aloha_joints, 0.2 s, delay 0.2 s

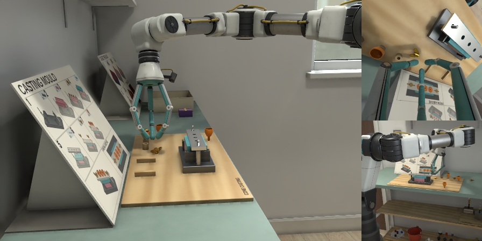R joints 100 45 -96 97 106 -77 -50, 626 -156 65, -5 29 -96, -17 94 29, 19, tips 0 -16 199, 14 8 199, -14 8 199. Torso joints 284. Base. Camera 473 851 334, 7 -97 -22, -100 -7 -2
[1.752, 0.790, -1.669, 1.694, 1.851, -1.336, -0.881, 0.11, 0.000, -0.016, 0.199, 0.014, 0.008, 0.199, -0.014, 0.008, 0.199, 0.284, 0.000, 0.000, 0.000]

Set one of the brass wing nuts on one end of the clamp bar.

[1.741, 0.803, -1.684, 1.705, 1.840, -1.318, -0.887, 0.11, 0.000, -0.017, 0.200, 0.014, 0.008, 0.199, -0.015, 0.008, 0.199, 0.284, 0.000, 0.000, 0.000]
